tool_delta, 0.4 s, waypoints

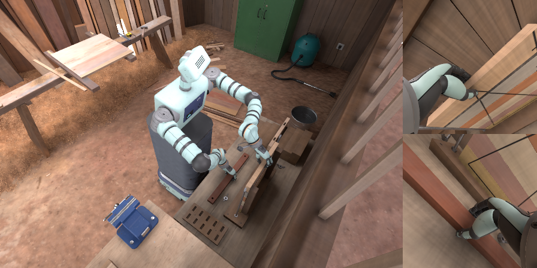R 187 1271 693, 0 100 0, 81 0 -58, 34, tips 15 15 106, 18 62 106, 3 61 107. L 304 951 591, 7 100 -6, -83 9 55, 17, tips 12 -32 104, 18 -62 105, 3 -63 105. Base. Camera 1286, 0 77 64, 100 0 0

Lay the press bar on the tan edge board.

R500500501500500500485t501526494i500489498m500488497 L500501509500500500485t499499499i500504499m500504499 B500500500
